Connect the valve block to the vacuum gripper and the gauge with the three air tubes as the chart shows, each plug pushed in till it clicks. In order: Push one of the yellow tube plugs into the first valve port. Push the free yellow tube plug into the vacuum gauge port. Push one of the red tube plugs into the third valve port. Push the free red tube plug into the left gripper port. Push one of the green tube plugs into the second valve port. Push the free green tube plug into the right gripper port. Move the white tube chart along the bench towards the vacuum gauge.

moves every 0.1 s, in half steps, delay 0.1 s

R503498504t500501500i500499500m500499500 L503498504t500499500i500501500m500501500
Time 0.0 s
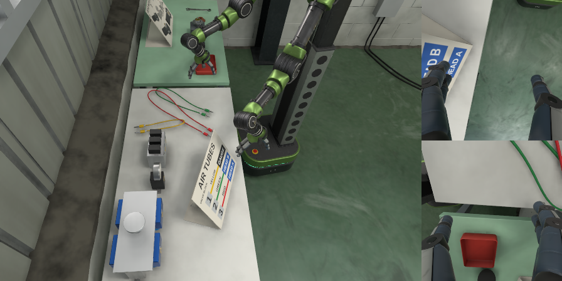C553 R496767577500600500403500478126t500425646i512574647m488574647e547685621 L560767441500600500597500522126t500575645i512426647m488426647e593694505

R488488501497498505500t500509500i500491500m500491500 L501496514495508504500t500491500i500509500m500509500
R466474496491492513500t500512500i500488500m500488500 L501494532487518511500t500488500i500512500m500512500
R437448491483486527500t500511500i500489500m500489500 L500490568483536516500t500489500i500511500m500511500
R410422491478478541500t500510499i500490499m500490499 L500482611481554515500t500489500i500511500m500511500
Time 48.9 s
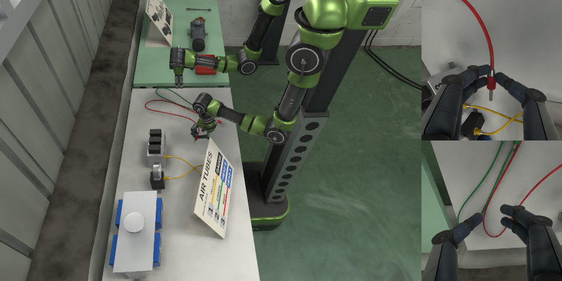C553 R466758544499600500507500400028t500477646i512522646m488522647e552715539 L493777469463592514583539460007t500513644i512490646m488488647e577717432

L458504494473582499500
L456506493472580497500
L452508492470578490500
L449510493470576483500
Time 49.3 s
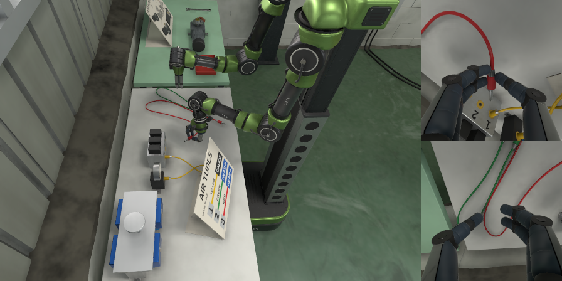C553 R466758544499600500507500400028t500477646i512522646m488522647e552715539 L485778467470594516554530421007t500513644i512490646m488488647e571717435

L447512495469572473500
L444514496469564466500
L442516497474552466500
L444516498482536473500
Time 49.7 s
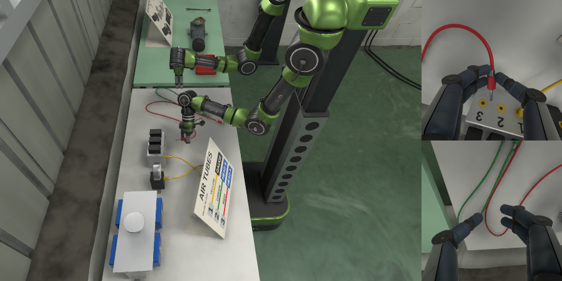C553 R466758544499600500507500400028t500477646i512522646m488522647e552715539 L477781466489599508518510402007t500513644i512490646m488488647e557714442

L463510498489522483500
L482504498
hold
L503498499500500500500
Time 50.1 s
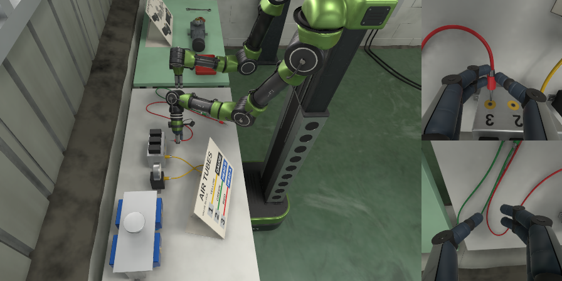C553 R465758544499600500507500400028t500477646i512522646m488522647e553715539 L469783466503600500502500400007t500513644i512490646m488488647e544709447

hold
hold
L496502499501500498500
L491502497501502496500
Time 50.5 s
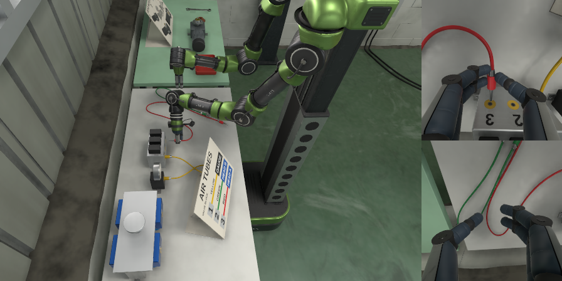C553 R466758544499600500507500400028t500477646i512522646m488522647e553715539 L469783466503600500502500400007t500513644i512490646m488488647e544709448

L488502498500502494500
L486502497500502494500
L485500499
L484500499501502498500
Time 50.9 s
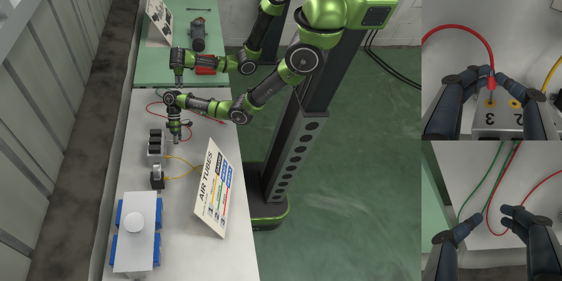C553 R466758544499600500507500400028t500477646i512522646m488522647e553715539 L467784466506600500501500400007t500513644i512490646m488488647e541707449

L482498498
L478498497
L473498497
L472498497
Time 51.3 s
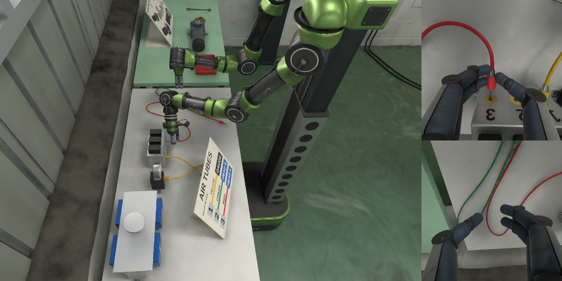C553 R466758544499600500507500400028t500477646i512522646m488522647e553715539 L465784465507600500501500400007t500513644i512490646m488488647e537705450

L472498497
L467496497
L469498498
L467496497
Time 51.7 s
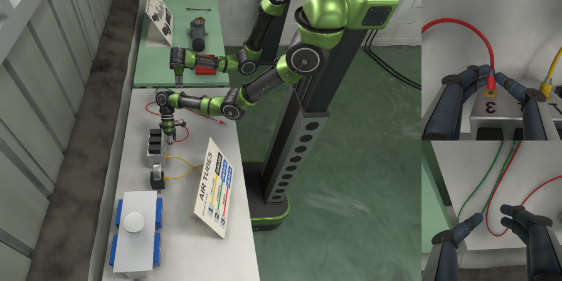C553 R466758544499600500507500400028t500477646i512522646m488522647e553715539 L460784465508600500500500400007t500513644i512490646m488488647e532702451

L469496498
L480498497
L494498498
L503496499
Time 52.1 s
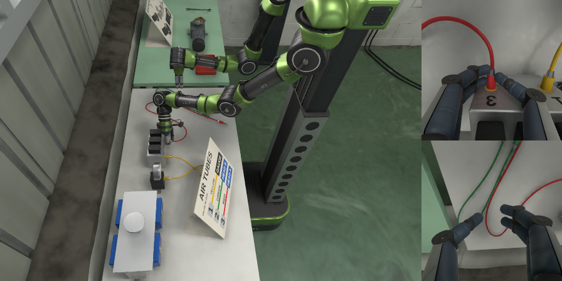C553 R466758544499600500507500400028t500477646i512522646m488522647e552715539 L458784465508600500500500400007t500513644i512490646m488488647e528699452

L506498500
L509498499
hold
hold
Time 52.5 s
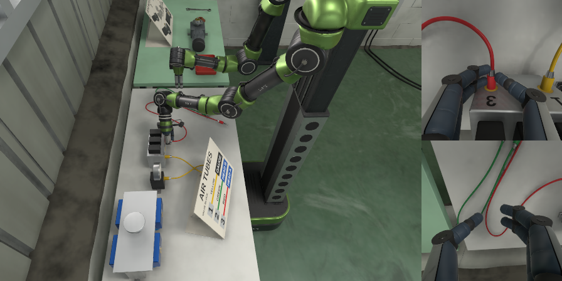C553 R465758544499600500507500400028t500477646i512522646m488522647e552715539 L458784465507600500501500400007t500513644i512490646m488488647e530701451

hold
hold
hold
hold
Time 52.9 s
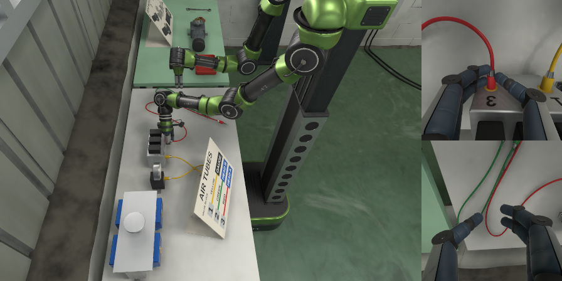C553 R466758544499600500507500400028t500477646i512522646m488522647e553715539 L458784465506600500500500400007t500513644i512490646m488488647e531702451

L503498499
hold
hold
hold
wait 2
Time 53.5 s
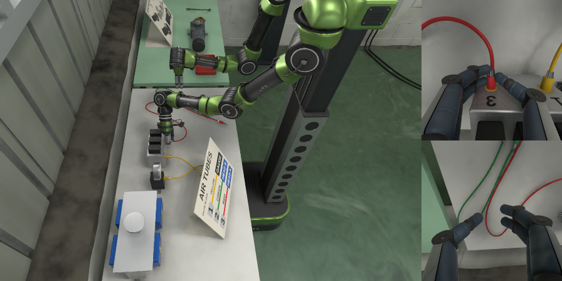C553 R466758544499600500507500400028t500477646i512522646m488522647e553715539 L458784465507600500501500400007t500513644i512490646m488488647e531701451

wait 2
R503470499502494507500 Lt500477488i500519490m500522490
R504442499504490512500 L504494499t500485493i500511494m500514494
R505418498505486516500 L518476504501498503500t500499499i500498498m500500498
R507416498504486518500 L535456510502494505500t500509501i500489500m500492499
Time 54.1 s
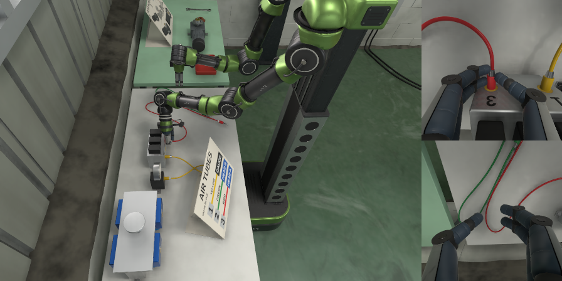C553 R465754544496600501510501400028t500477646i512522646m488522647e554715539 L458784465507600500501500400007t500513644i512490646m488487647e531701451

R505438498504488514500 L559450524509478518500t500511502i500487501m500490500
R504466499 L576458538517460531500i500489502m500490501
L582476545526444536500t500504501m500496501
R502496501500500500500 L579488546533436534500
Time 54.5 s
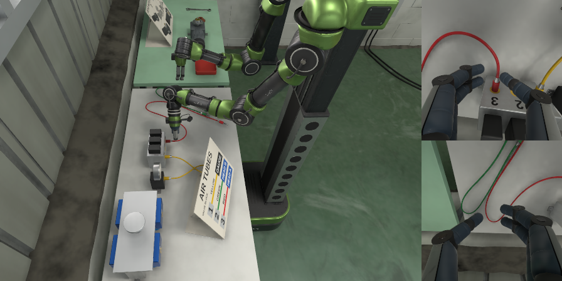C553 R466743544487599502517504401028t500477646i512522646m488522647e557716539 L467776470494600506515507401027t500522645i512479646m488479646e543708448

L572498543533430526500
R501500498 L566502542534426518500
L562502540531422508500
L559504539529420501500
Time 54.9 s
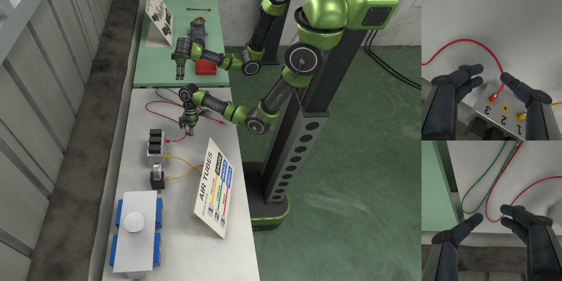C553 R466743544488599502516504401028t500477646i512522646m488522647e557716539 L477776477475595517545527415027t500523645i512478647m488479647e559714442

L557504538527420494500
L555504538527420490500
L554502540526420486500
L554504540523420482500
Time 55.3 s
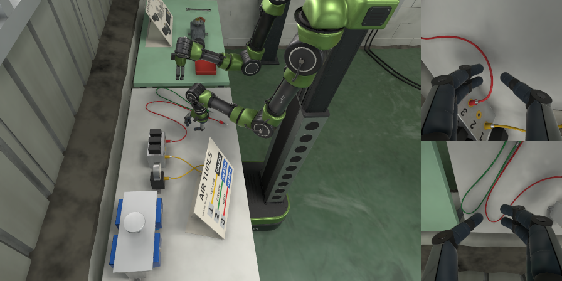C553 R466743544488599502516504401028t500477646i512522646m488522647e557716539 L487777485467592518581538455027t500523645i512478647m488479647e566716439

L554504540520422479500
L556502540515422474500
L559504543511424468500
L560504548504424463500
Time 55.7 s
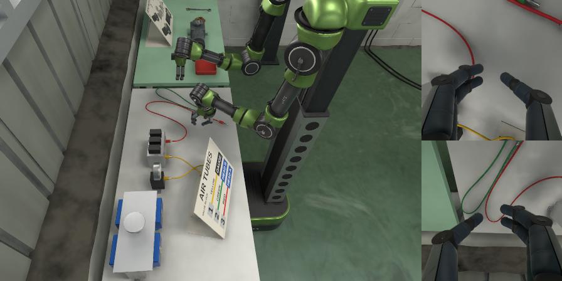C553 R466743544488599502516504401028t500477646i512522646m488522647e557716539 L495777491469594515595532495027t500523645i512478647m488479647e569716438

L565506552495428458500
L570508555488430456500
L573514559486428461500
L577518560484426471500
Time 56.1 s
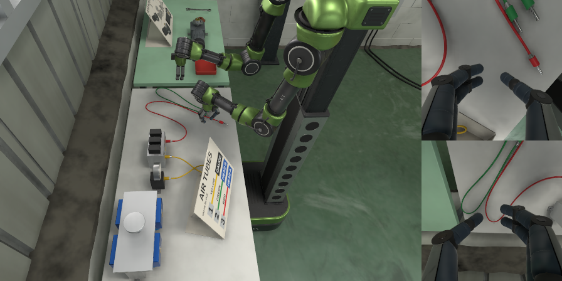C553 R466743544488599502516504401028t500477646i512522646m488522647e557716539 L507779500490600502591508540027t500523645i512478647m488479647e567716440

L576524556488422485500
L574528550493420496500
L562530540499428502500
L550528532501442504500
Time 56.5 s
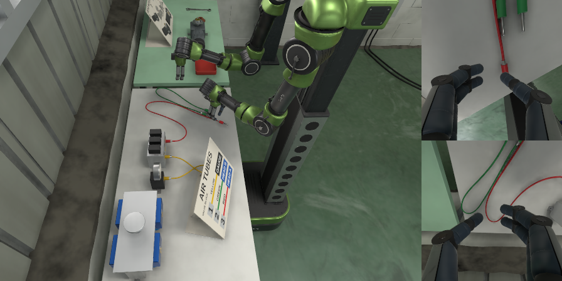C553 R466743544488599502516504401028t500477646i512522646m488522647e557716539 L520783510501600493565505576027t500523645i512478647m488479647e569716441

L532520519501464504500
L516510510501482503500
L506504502
hold
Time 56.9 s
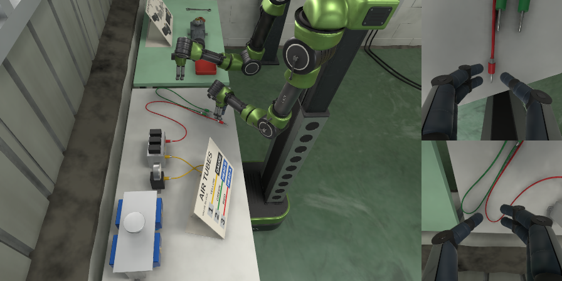C553 R466743544488599502516504401028t500477646i512522646m488522647e557716539 L525786513500600493548506588027t500523645i512478647m488479647e573717438

hold
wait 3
R503498499 L501500498
L501500496
hold
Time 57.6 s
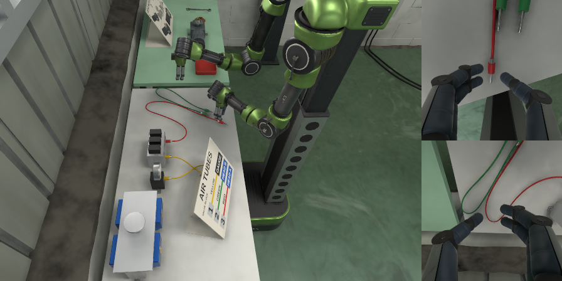C553 R466743544488599502516504401028t500477646i512522646m488522647e557716539 L525787513500600493547506588027t500523645i512478647m488479647e573717438

hold
hold
L500514500499496502500
L497530501501494503500
L496544501501492503500
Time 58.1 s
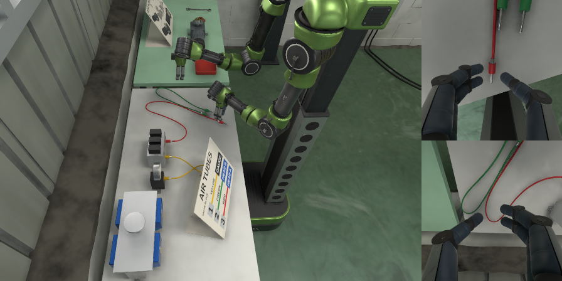C553 R466743544488599502516504401028t500477646i512522646m488522647e557716539 L525787513500600493547506588027t500523645i512478647m488479647e573717438

L496548499501492503500
L498544499501494503500
L501536498
L503522499
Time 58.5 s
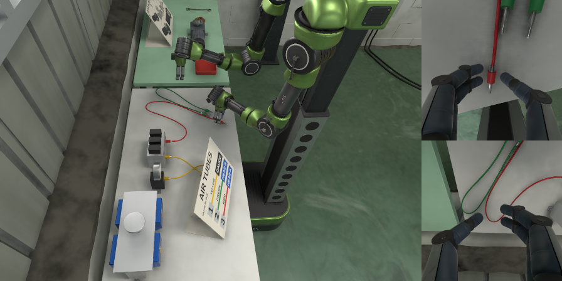C553 R466743544488599502516504401028t500477646i512522646m488522647e557716539 L524794513500600493543506590027t500523645i512478647m488479647e573717438

hold
L503504499
hold
Lt500501501
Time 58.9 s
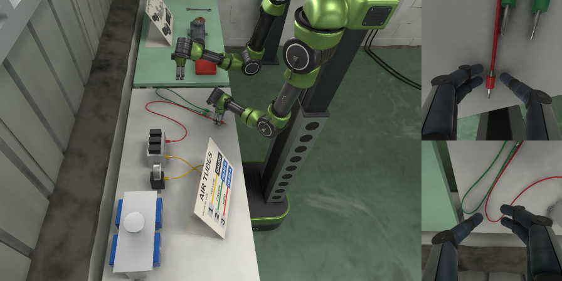C553 R466743544488599502516504401028t500477646i512522646m488522647e557716539 L524797513499600494542506590026t500522645i512478647m488479647e572717439

hold
Lt500497501i500505500m500506500
Lt500496501
Lt500495500i500505500m500506500
Lt500495500i500505500m500506500
Lt500494500i500505500m500506500
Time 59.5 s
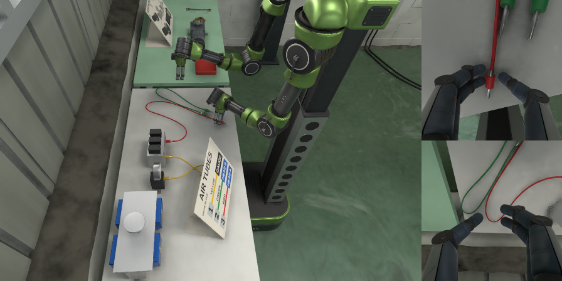C553 R466743544488599502516504401028t500477646i512522646m488522647e557716539 L524797513499600495542505590019t500519646i512483647m488484647e572717439

Li500505500m500506500
Lt500501500i500505500m500501499
Lt500501500i500505500
Li500505500
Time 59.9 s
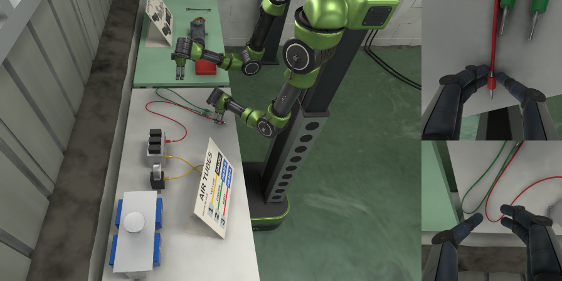C553 R466743544488599502516504401028t500477646i512522646m488522647e557716539 L524797513499600494542505590011t500515646i512488647m488487648e572717439

Lt500499499i500501499m500502499
Lt500489496i500507497m500510497
Lt500479490i500514493m500517493
Lt500473486i500520490m500522490
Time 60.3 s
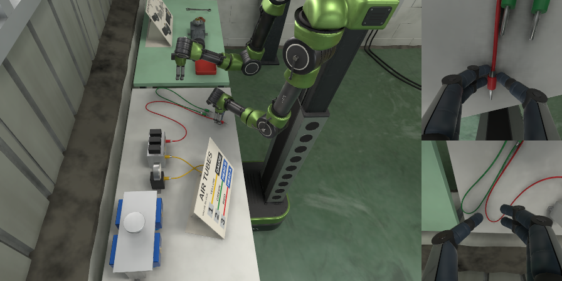C553 R466743544488599502516504401028t500477646i512522646m488522647e557716539 L523797513499600494542506590011t500516645i512490647m488487647e572717439

Lt500475487
hold
hold
L503474497500502500500
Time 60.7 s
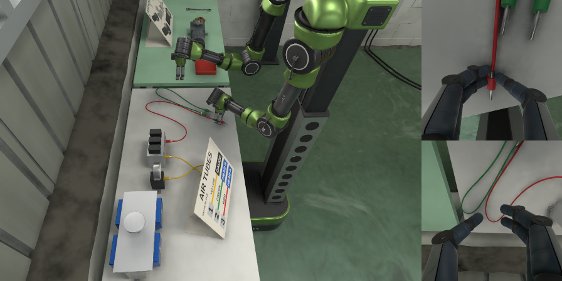C553 R466743544488599502516504401028t500477646i512522646m488522647e557716539 L523798513499600494542506590007t500513644i512490646m488488646e572717439

L502442494498508499500
L491406482498522499500t500479489i500518491m500520491
R503498497 L479390463499538497500t500482492i500515493m500517493
L457404435499550497500t500480490i500517492m500519492
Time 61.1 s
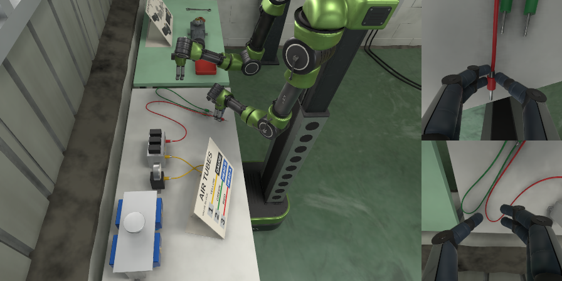C553 R466743544488599502516504401028t500477646i512522646m488522647e557716539 L523790512499600494547506588007t500513644i512490646m488488646e573717438

L439428407499556497500t500477489i500519491m500521491
L426458388498556499500t500476488i500520490m500522490
L421480378499552504500
L422492374503544516500
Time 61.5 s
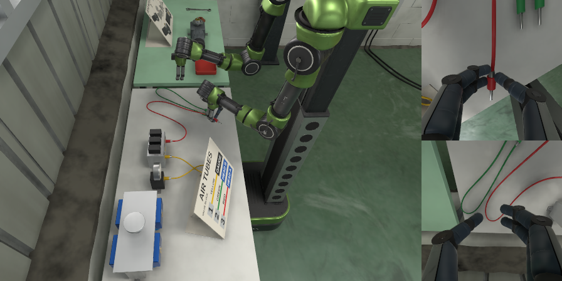C553 R466743544488599502516504401028t500477646i512522646m488522647e557716539 L514777499498600494571506571007t500513644i512490646m488488647e572717437

L423498372506538527500
L426500371505540535500
L425498373499544540500
L425498373488552540500
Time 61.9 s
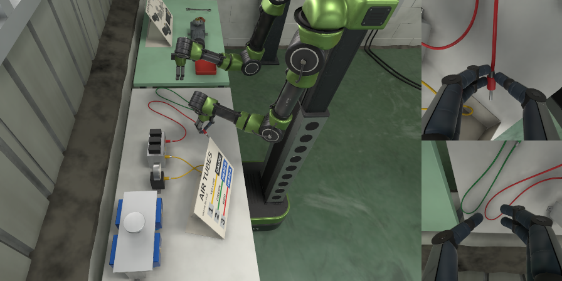C553 R466743544488599502516504401028t500477646i512522646m488522647e557716539 L499776475482598500586516549007t500513644i512490646m488488647e573717434

L423500372479558537500
L427500372471566528500
L435500368466572520500
L447500364463576511500
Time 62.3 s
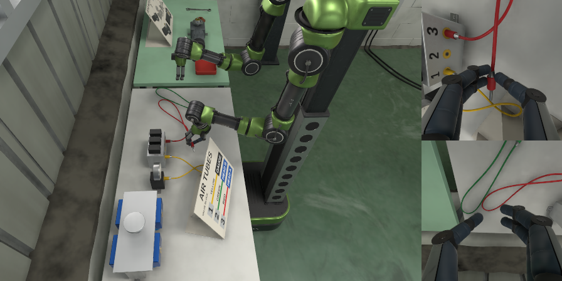C553 R466743544488599502516504401028t500477646i512522646m488522647e557716539 L487776457464593501591535521007t500513644i512490646m488488647e575717432

L460500362459576503500
L475500356460570493500
L484500353463560485500
L491500351471540480500
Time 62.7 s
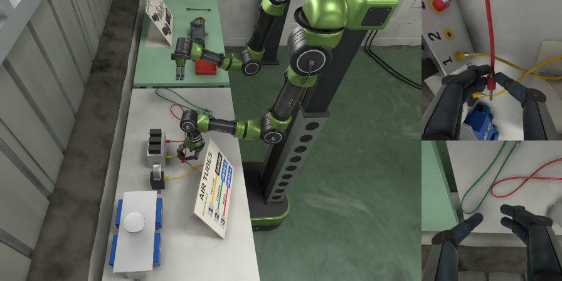C553 R466743544488599502516504401028t500477646i512522646m488522647e557716539 L479776434460592498589538473007t500513644i512490646m488488647e572717432

L494500350478520478500
L497500349484504478500
L495500348489496477500
L497500349491494476500
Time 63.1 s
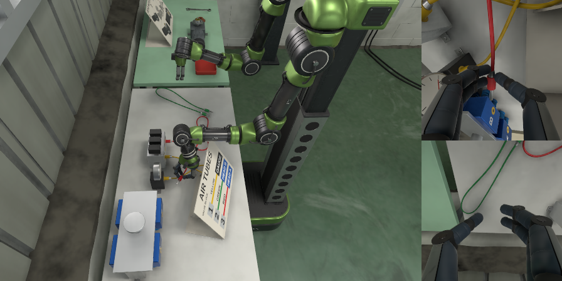C553 R466743544488599502516504401028t500477646i512522646m488522647e557716539 L478776406472596491586521454007t500513644i512490646m488488647e565716430

L497500349496490475500
L497500349498488474500
L495500348501486473500
L496500351504486476500
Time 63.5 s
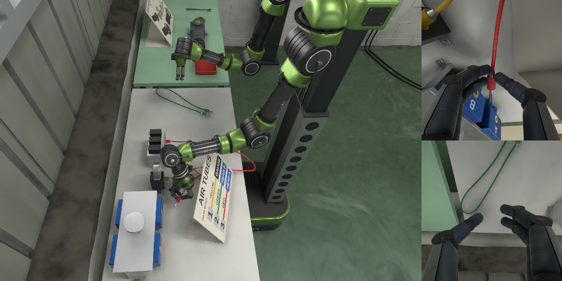C553 R466743544488599502516504401028t500477646i512522646m488522647e557716539 L477777381487599489591507459007t500513644i512490646m488488647e552713423

L498500351503488480500
L501502355502498488500
L505506362498512493500
L507508393498538495500
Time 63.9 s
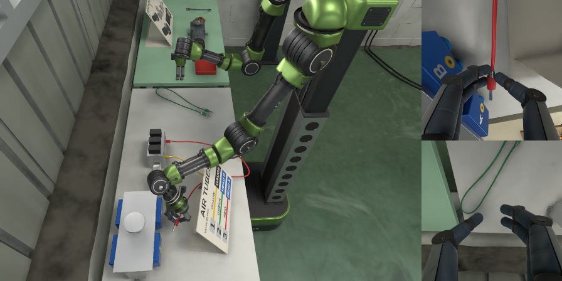C553 R466743544488599502516504401028t500477646i512522646m488522647e557716539 L476777358498600491593499464007t500513644i512490646m488488647e536704409

L507508424498562493500
L506506451498578493500
L507506462496584492500
L505506466496586492500
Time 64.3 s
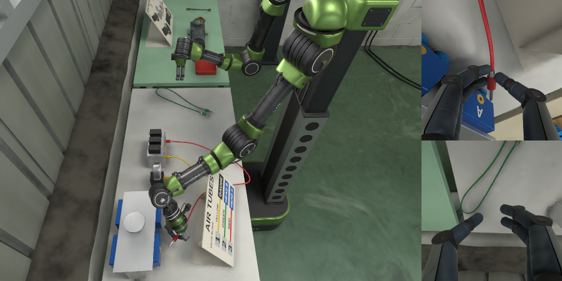C553 R466743543488599502516504401028t500477646i512522646m488522647e557716539 L477779343499600492579496438007t500513644i512490646m488488647e534701403

L505506466496586492500
L505508466496584492500
L508510465498582493500t500479489i500518491m500520490
L508512463498572495500t500477488i500520490m500521490
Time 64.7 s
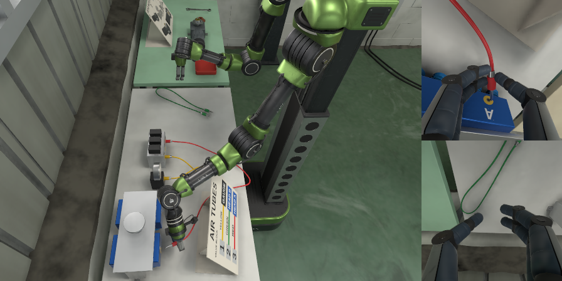C553 R466743544488599502516504401028t500477646i512522646m488522647e557716539 L478781336500600491534492406007t500513644i512490646m488488647e540705405

L510512465498556495500
L506508475497536497500
L504502489498518499500t500482491i500516492m500517492
R501500503 Lt500484493i500514494m500515493
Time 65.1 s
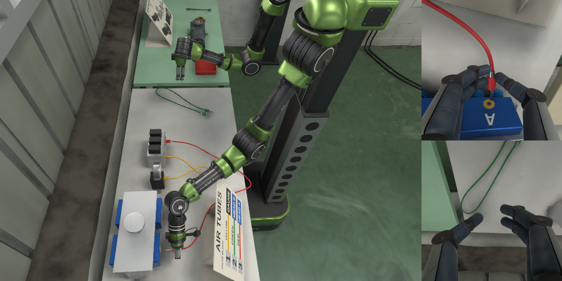C553 R466743544488599502516504401028t500477646i512522646m488522647e557716539 L479783331500600491505491401007t500513644i512490646m488488647e544706404

Lt500483492i500515493m500517493
Lt500480490i500517492m500519491
Lt500478488i500519490m500521490
Lt500476488i500520490
hold
L502498505t500477488
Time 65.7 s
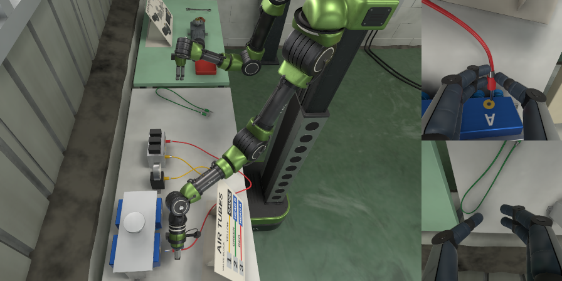C553 R466743544488599502516504401028t500477646i512522646m488522647e557716539 L479783330499600490502490400007t500513644i512490646m488488647e545706404

hold
hold
Lt500479489i500518491m500520490
Lt500484493i500514494m500516493
hold
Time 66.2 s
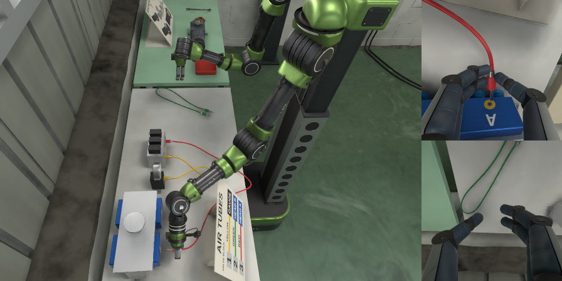C553 R466743544488599502516504401028t500477646i512522646m488522647e557716539 L479783330499600490502490400007t500513644i512490646m488488647e545707405

hold
L496498501500502500500
L491500501501504498500
L485500501501506496500
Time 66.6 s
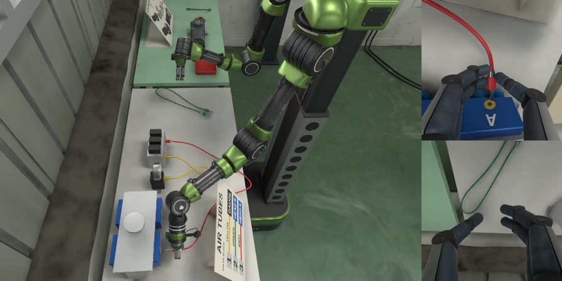C553 R466743544488599502516504401028t500477646i512522646m488522647e557716539 L479783330499600490502490400007t500513644i512490646m488488647e545707405

L485502501499506496500t500481491i500516492m500518492
L483498501t500479489i500518491m500520491
L483498501t500476488i500520490m500521490
L480498502
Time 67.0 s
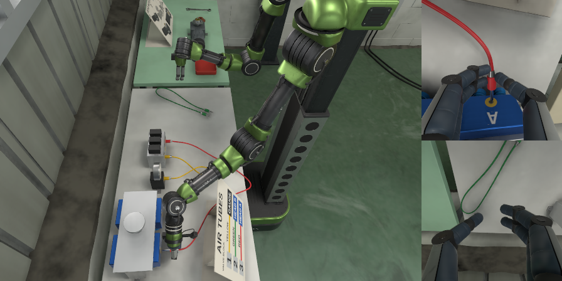C553 R466743544488599502516504401028t500477646i512522646m488522647e557716539 L476784330501600490499490400007t500513644i512490646m488488647e542705403

L477498500
L475498500
L473496499t500482491i500516492m500517492
L471496499t500484493i500514494m500516493
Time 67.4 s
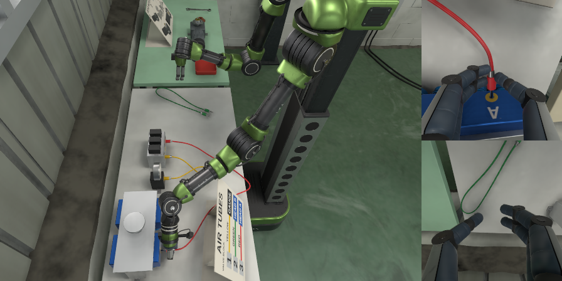C553 R466743544488599502516504401028t500477646i512522646m488522647e557716539 L472784330502600490498490400007t500513644i512490646m488488647e538702401

L466494499t500482491i500516492m500518492
L468496500t500479489i500518491m500520490
L466494499t500477488i500520490m500522490
hold
